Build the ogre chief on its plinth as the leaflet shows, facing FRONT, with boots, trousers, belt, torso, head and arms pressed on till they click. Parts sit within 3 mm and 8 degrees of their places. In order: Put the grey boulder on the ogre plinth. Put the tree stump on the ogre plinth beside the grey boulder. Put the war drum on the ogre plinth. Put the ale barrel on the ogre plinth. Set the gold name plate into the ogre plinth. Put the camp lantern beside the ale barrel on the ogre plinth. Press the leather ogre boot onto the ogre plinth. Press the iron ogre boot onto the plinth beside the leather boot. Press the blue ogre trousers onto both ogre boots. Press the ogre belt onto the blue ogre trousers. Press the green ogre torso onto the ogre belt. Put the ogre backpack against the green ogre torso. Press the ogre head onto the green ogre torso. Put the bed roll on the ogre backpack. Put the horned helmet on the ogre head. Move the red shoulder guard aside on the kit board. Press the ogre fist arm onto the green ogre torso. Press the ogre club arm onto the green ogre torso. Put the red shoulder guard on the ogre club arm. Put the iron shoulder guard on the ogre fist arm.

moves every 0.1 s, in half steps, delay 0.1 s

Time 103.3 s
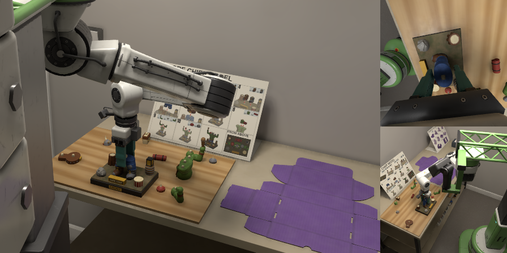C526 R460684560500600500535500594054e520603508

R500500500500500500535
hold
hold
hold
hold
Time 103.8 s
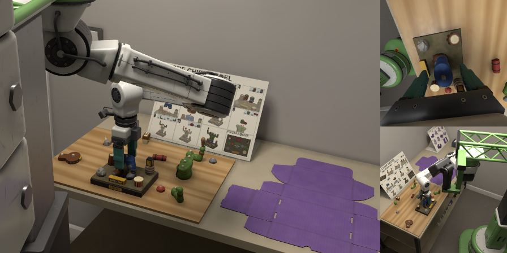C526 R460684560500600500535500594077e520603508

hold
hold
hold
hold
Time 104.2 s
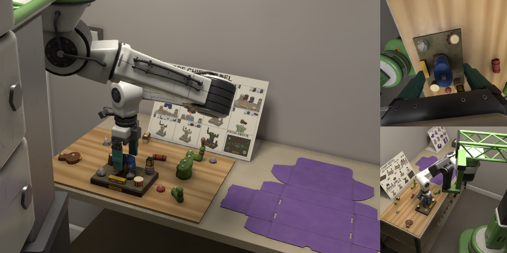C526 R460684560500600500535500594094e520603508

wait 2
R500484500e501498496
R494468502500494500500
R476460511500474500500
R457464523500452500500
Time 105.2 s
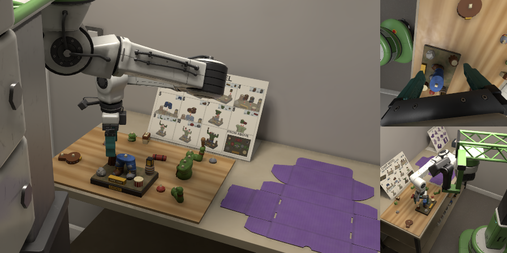C526 R446676567501600499485501599094e517598525

R431510536501430502500
R431510536500430500500e449496577
R431510536500430500500e442498575
R429510537501430502500e441496569
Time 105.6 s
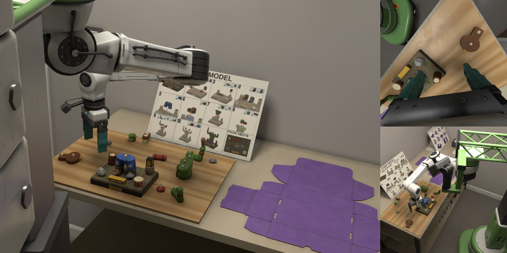C526 R432678575501600499437501578094e506597543

R429510537501430502500e439496563
R431512536500430500500
R435518533500430500500
R440526531501436502500
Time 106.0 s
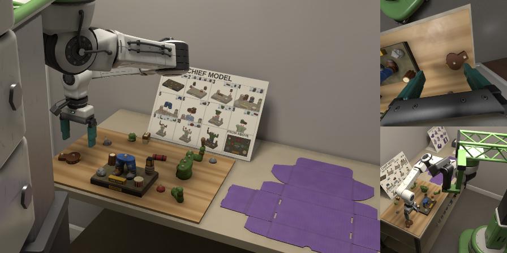C526 R417681583501600499407501536094e493596557

R458538522502452501500
R474546511502470501500
R489540505500486500500
R499526502500496500500
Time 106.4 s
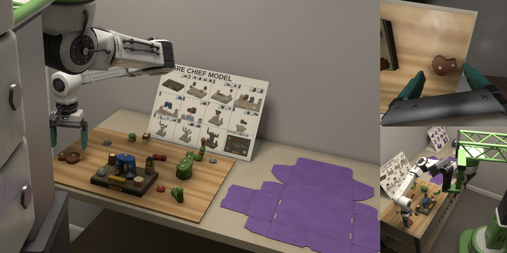C526 R409690587500600500400500505094e482598564

R500512500
hold
hold
hold
R500508500
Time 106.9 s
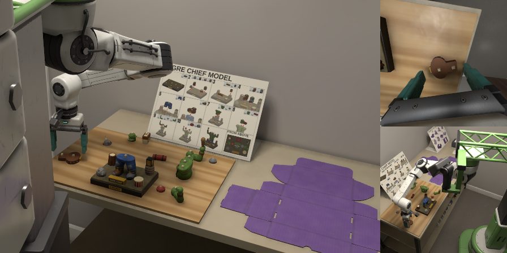C526 R409692587500600500400500504094e481600564

R500520500
R500530500e494524493
R500534500
R500528500
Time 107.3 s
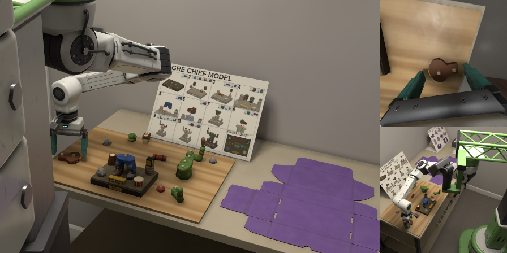C526 R409697588500600500400500504094e480603564

R500518500
R502508499
hold
hold
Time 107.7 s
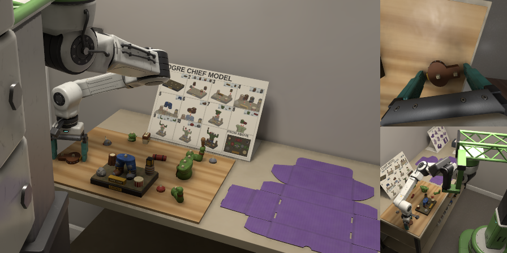C526 R409701588500600500400500504094e479605563

R500500500
R500500500500502500496
hold
R500498500500500500500
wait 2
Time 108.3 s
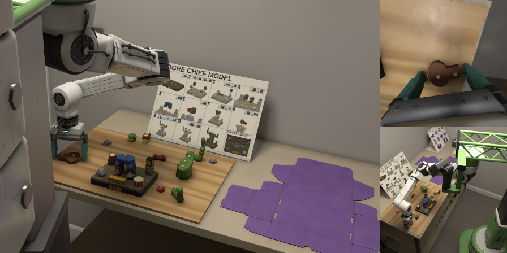C526 R409701588500600500400500505094e479605563

R500500500500500500496
hold
R500500500500500500496
hold
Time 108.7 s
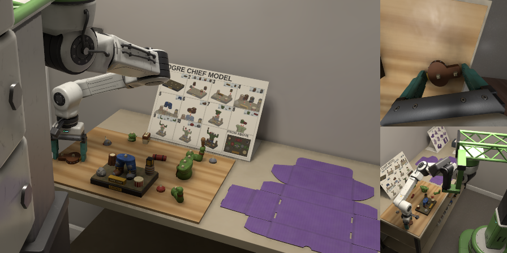C526 R409701588500600500400500505086e479605563

R499500498500500500496
hold
R500498500500500500496
R500498500
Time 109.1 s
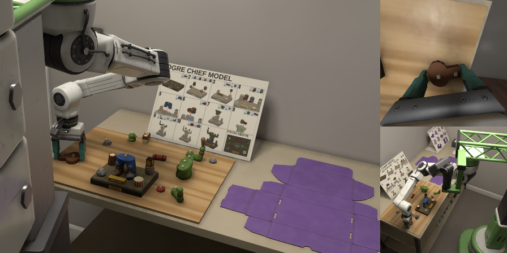C526 R409701587500600500400500505078e479605563

hold
hold
R500500500500500500496
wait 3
R500488500
R502476499
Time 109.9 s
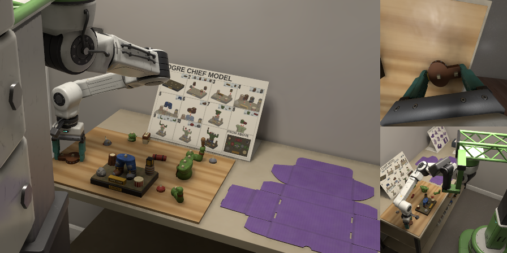C526 R409701588500600500400500505076e479605563

R506460498500506500500
R509448495500514500500
R518446491500526500500
R527452486500534500500
